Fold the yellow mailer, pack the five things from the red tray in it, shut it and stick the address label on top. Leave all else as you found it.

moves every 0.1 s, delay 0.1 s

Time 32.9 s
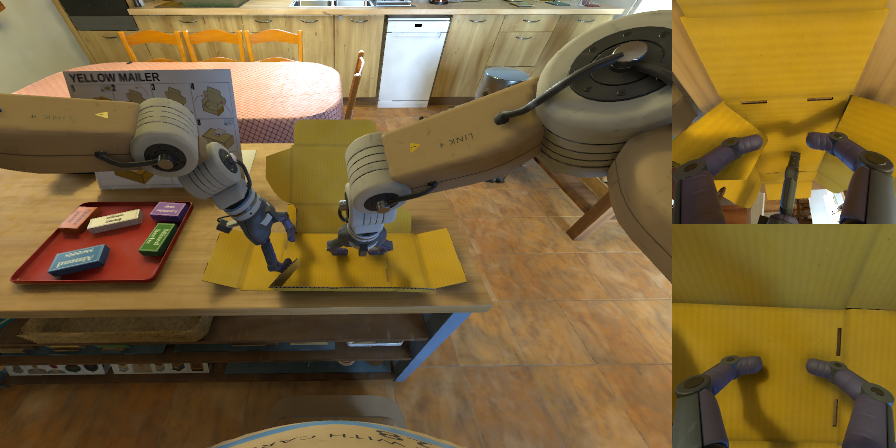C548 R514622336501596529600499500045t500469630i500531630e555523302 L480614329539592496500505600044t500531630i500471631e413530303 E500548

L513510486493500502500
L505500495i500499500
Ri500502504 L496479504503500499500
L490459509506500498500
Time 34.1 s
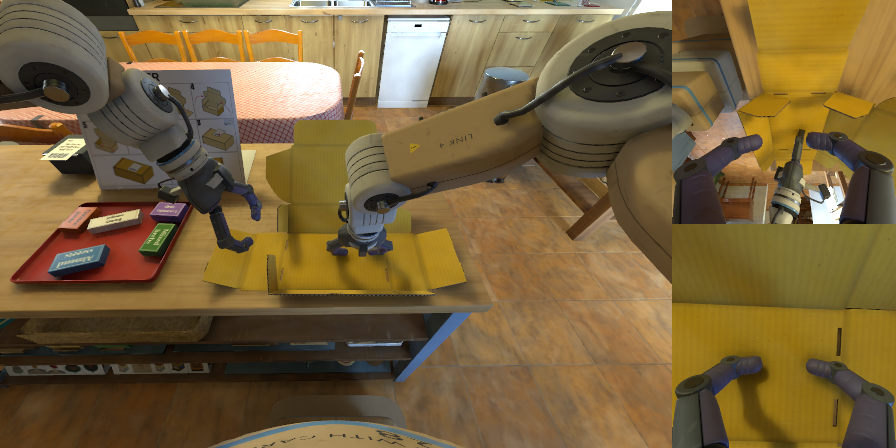C548 R514622336501596529600500500045t500469630i500531630e555523302 L463587324539592497500503600045t500531630i500470631e394514290 E500548

Rt500495504 L494496497
hold
hold
hold
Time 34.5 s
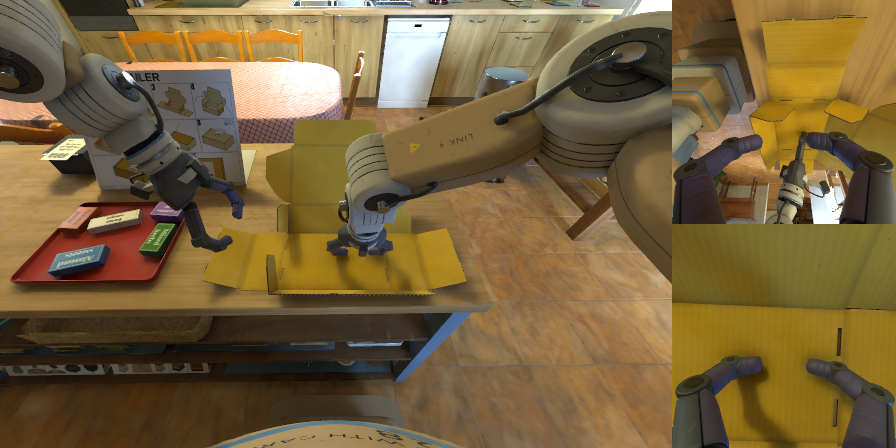C548 R514622336501596529600500500045t500469630i500531630e555523302 L458585322539592496500504600045t500531630i500470631e390513287 E500548

Lt500501502i500498502
Lt500510510i500489510
Ri500502504 Lt500526516i500473516
Lt500535513i500468513
Lt500531505i500474506
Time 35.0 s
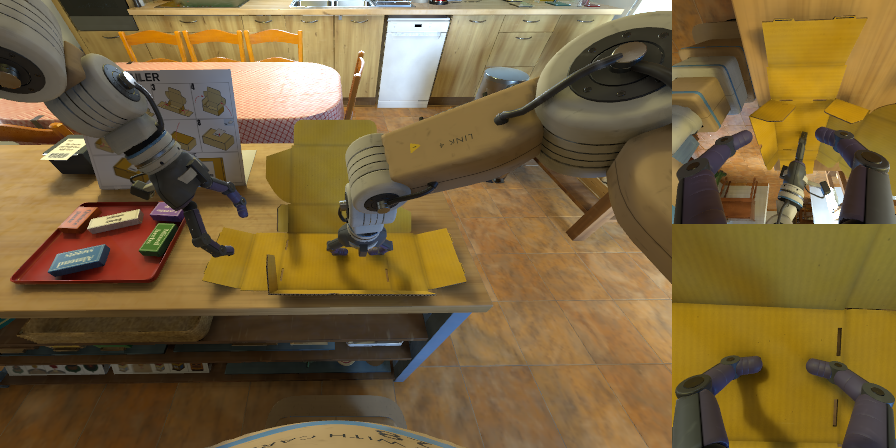C548 R514622336501596529600500500045t500469630i500531630e555523302 L458585322539592496500504600084t500550645i500450645e390513287 E500548

Li500482500
hold
Ri500503505
Rt500494504
